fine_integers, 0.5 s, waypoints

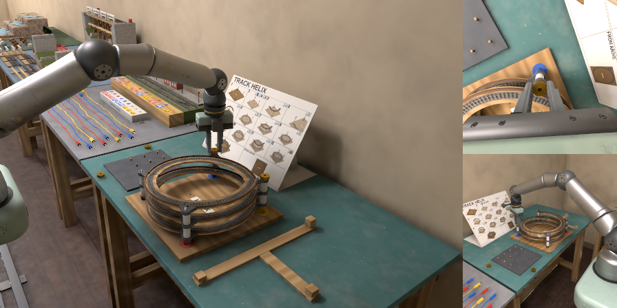R 701 -100 117, 0 0 -100, 94 -34 0, 23. Base. Camera 36 -1085 691, 54 72 -45, 81 -59 3
70099,-10036,11689,-25681,-18079,-22,2323,0,0,0

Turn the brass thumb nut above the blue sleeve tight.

70182,-10280,11580,-31322,-1922,63,25,0,-23,-1
